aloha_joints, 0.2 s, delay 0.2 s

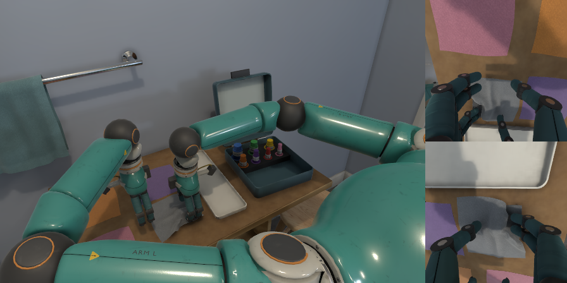R joints 135 10 -76 69 88 -91 -86, 477 199 28, 16 0 -99, -98 10 -16, 50, tips 0 -34 146, 12 33 147, -12 33 146. L joints 115 91 -68 108 -78 93 39, 506 316 59, 1 0 -100, 99 -10 1, 50, tips 0 34 145, 12 -33 146, -12 -33 147. Torso joints 265. Camera -40 427 593, 71 -45 -54, -56 -83 -5
[2.001, 1.592, -1.183, 1.888, -1.365, 1.628, 0.688, 0.40, 0.000, 0.034, 0.145, 0.012, -0.033, 0.146, -0.012, -0.033, 0.147, 2.356, 0.169, -1.332, 1.200, 1.531, -1.584, -1.504, 0.40, 0.000, -0.034, 0.146, 0.012, 0.033, 0.147, -0.012, 0.033, 0.146, 0.265]

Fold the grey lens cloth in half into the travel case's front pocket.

[2.001, 1.592, -1.183, 1.888, -1.365, 1.629, 0.688, 0.40, 0.000, 0.035, 0.145, 0.012, -0.034, 0.147, -0.012, -0.033, 0.147, 2.352, 0.170, -1.333, 1.199, 1.528, -1.581, -1.506, 0.40, 0.000, -0.034, 0.146, 0.012, 0.034, 0.147, -0.012, 0.033, 0.146, 0.265]
